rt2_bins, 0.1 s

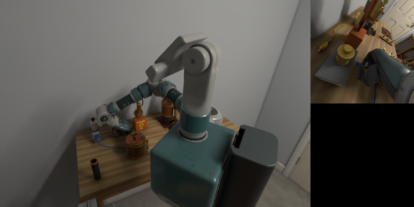R 529 -209 35, 10 -6 -99, -58 -82 -1, 3, tips 17 34 106, 18 60 108, 6 44 71, -10 41 62, -22 40 56. Base. Camera -63 354 701, 48 -73 -49, -83 -56 0

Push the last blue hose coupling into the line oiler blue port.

0 129 129 128 128 128 128 255 128 128 128 129 127 128 128 128 128 128 128 128 128 128 128 128 128 128
